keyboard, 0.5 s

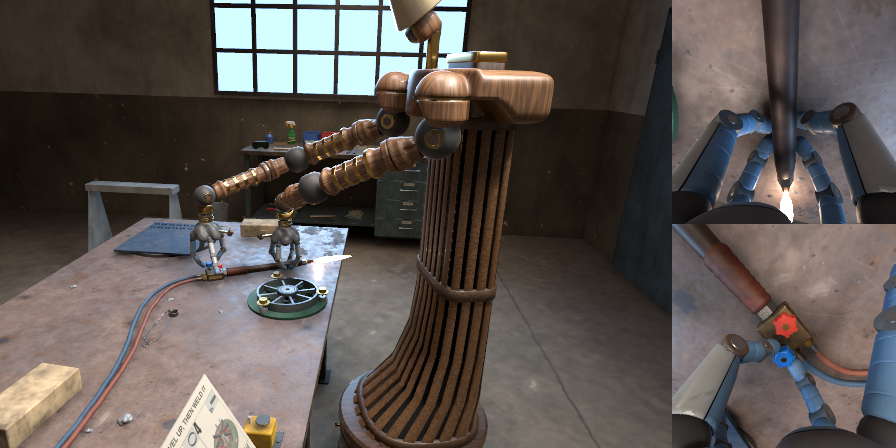R -503 755 1774, 0 100 0, -89 0 -45, 23, tips 0 -21 179, 147 0 157, 0 21 179, -146 0 157. L -197 802 1879, 1 100 1, -91 1 41, 35, tips 0 30 177, 24 -6 176, 5 -25 176, -27 5 175. Base. Camera 1571, 1 31 95, 100 -3 0

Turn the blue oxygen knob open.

R> x18 thumb 0 8 -4 index -13 0 11 middle 0 -12 -6 ring 14 0 11 L> x15
